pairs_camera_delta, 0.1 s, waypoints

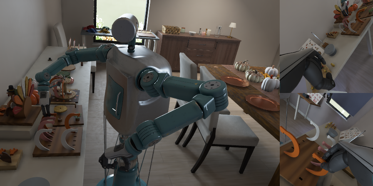R -542 125 1324, -2 89 46, 17 46 -87, 1, tips 15 38 124, 24 54 126, 6 54 125. L -94 285 828, -11 89 44, 99 13 -4, 20, tips 17 -22 106, 17 -71 108, 6 -44 74. Base. Camera 907, 11 -89 -43

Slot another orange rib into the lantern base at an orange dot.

R: position x=+0 y=-5 z=-3 rotation rx=-0.3 ry=+0.7 rz=-0.1 grip=-1 thumb thumb_x=+1 thumb_y=+8 thumb_z=-3 index index_x=-1 index_y=-4 index_z=-1 middle middle_x=+0 middle_y=-6 middle_z=-2 | L: position x=+0 y=+0 z=+0 rotation rx=+0.6 ry=-0.5 rz=-0.2 grip=-1 thumb thumb_x=+1 thumb_y=+1 thumb_z=+1 middle middle_x=+0 middle_y=+0 middle_z=-2 | base forward=+0 left=+0 turn_left=+0.0
